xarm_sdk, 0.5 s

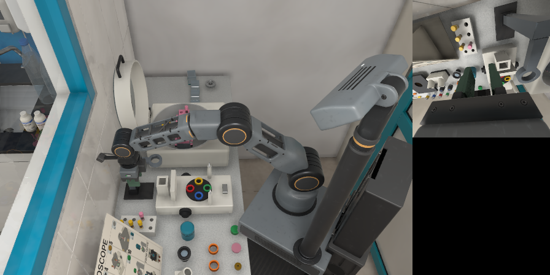R 536 302 249, 0 -1 -100, 56 -83 1, 30. Base. Camera -54 728 1228, 38 -55 -75, -83 -56 0
arm.set_servo_cartesian([536.5, 302.1, 249.3, 179.5, 0.2, 34.0])
arm.set_gripper_position(274)
base.move(0.0, 0.0, 0.0)

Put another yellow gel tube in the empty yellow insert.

arm.set_servo_cartesian([521.3, 383.2, 162.1, 180.0, 0.2, 33.5])
base.move(-0.1, 0.0, 0.0)
